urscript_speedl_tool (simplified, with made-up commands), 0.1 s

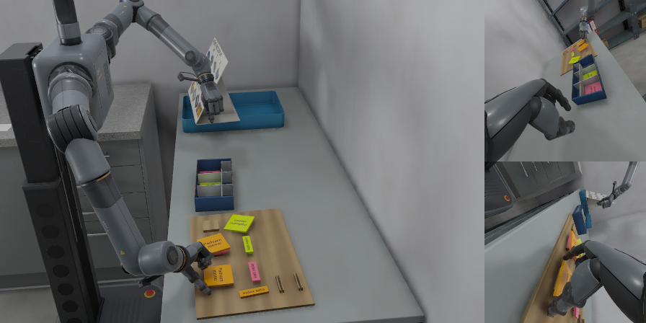R -118 881 998, 56 82 9, -4 -8 100, 61, tips 16 -7 123, 28 99 125, 6 44 75, -13 40 66. L -138 737 1737, 4 100 -7, -46 8 88, 10, tips 17 -28 124, 25 -65 125, 6 -44 75, -13 -40 67. Base. Camera 909, -1 47 88, 100 3 0

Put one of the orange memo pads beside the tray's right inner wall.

right: speedl(in_tool([0.000, 0.000, 0.000, 0.00, 0.00, 0.00]), a=5)
right: rq_move(101)
right: set_thumb([0.009, 0.040, 0.000])
right: set_index([0.002, -0.030, 0.000])
right: set_middle([0.000, 0.000, 0.000])
right: set_ring([0.000, 0.000, 0.000])
left: speedl(in_tool([0.000, 0.000, 0.000, 0.00, 0.00, 0.00]), a=5)
left: rq_move(229)
left: set_thumb([0.000, 0.000, 0.000])
left: set_index([0.000, 0.000, 0.000])
left: set_middle([0.000, 0.000, 0.000])
left: set_ring([0.000, 0.000, 0.000])
set_base([0.000, 0.000, 0.00])
